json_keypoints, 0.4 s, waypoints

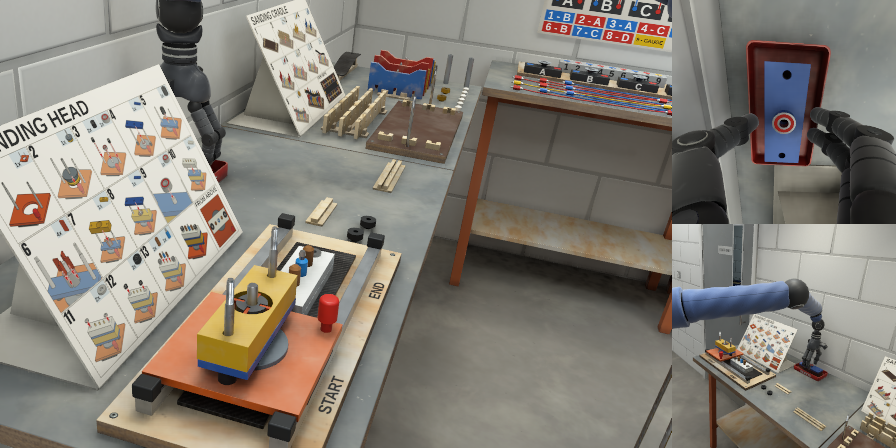R 952 -454 65, 0 1 -100, -100 9 0, 67, tips 0 -45 176, 15 44 178, -15 44 178. Base. Camera 494 626 521, 12 -89 -44, -98 -19 10
{"arm": {"points": [951.9, -454.3, 185.3, 994.8, -457.3, 65.2, 908.6, -449.9, 65.4], "thumb": [0.0, -45.4, 176.1], "index": [15.2, 43.8, 177.8], "middle": [-15.2, 43.6, 177.8]}, "base": [0.0, 0.0, 0.000]}

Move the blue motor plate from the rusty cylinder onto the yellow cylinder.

{"arm": {"points": [951.6, -454.4, 172.3, 995.1, -457.3, 52.3, 908.2, -450.1, 52.3], "thumb": [0.0, -45.3, 176.1], "index": [15.2, 44.6, 177.8], "middle": [-15.2, 43.9, 177.8]}, "base": [0.0, -0.1, -0.001]}
